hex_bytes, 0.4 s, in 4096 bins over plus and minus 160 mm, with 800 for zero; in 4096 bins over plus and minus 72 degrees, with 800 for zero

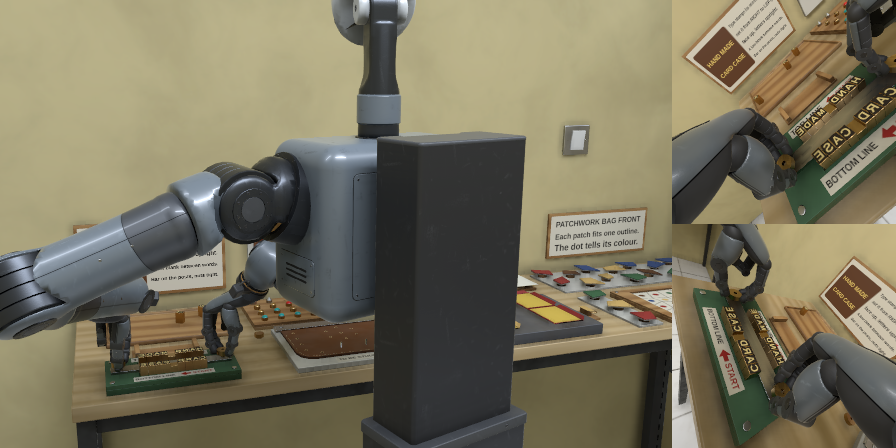R -227 533 1338, -5 100 -2, -82 -2 57, 17, tips 17 27 123, 25 60 125, 6 61 124, -14 43 56. L -410 534 1272, -2 100 0, 20 0 -98, 17, tips 17 -32 123, 25 -66 124, 6 -66 124, -14 -42 56. Base. Camera 578, 0 21 98, 100 0 0

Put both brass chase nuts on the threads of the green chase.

7FB8058007ED7F79DCF8D8008008008008008008008008008008008007C280D7FF8067F5B9DF86800800800800800800800800800800800800800800800
